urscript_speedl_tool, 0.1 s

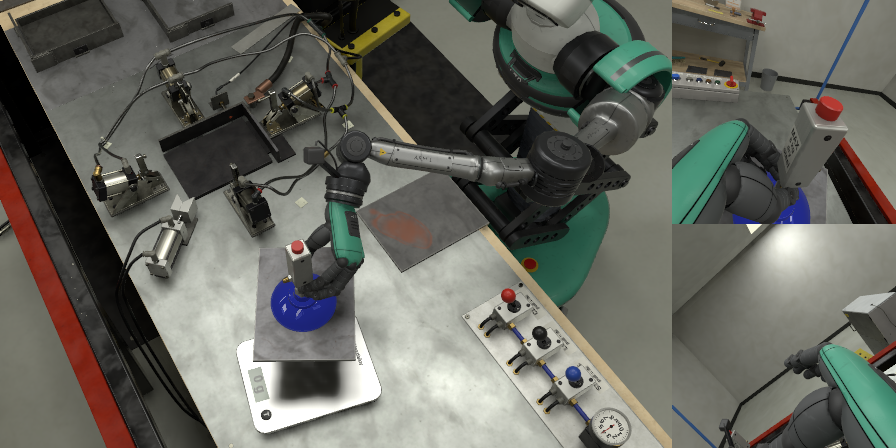R -7 762 1002, -4 12 -99, -98 -20 2, 96, tips 15 -12 123, 21 106 124, 4 106 125, -13 107 122, -28 104 102. L -80 1000 539, -67 60 -43, -55 -2 84, 8, tips 14 -33 124, 17 -54 125, 3 -60 125, -13 -54 121, -28 -54 110. Camera 1200, -2 84 54, 100 3 0

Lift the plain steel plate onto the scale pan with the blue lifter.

speedl(in_tool([0.001, -0.001, 0.003, 0.00, 0.00, 0.00]), a=5) # right
rq_move(0) # right
set_thumb([0.000, 0.000, 0.000]) # right
set_index([0.000, 0.000, 0.000]) # right
set_middle([0.000, 0.000, 0.000]) # right
set_ring([0.000, 0.000, 0.000]) # right
set_little([0.000, 0.000, 0.000]) # right
speedl(in_tool([-0.088, -0.153, 0.124, 0.43, 0.00, -0.33]), a=5) # left
rq_move(255) # left
set_thumb([0.000, 0.000, 0.000]) # left
set_index([0.000, 0.000, 0.000]) # left
set_middle([0.000, 0.000, 0.000]) # left
set_ring([0.000, 0.000, 0.000]) # left
set_little([0.000, 0.000, 0.000]) # left
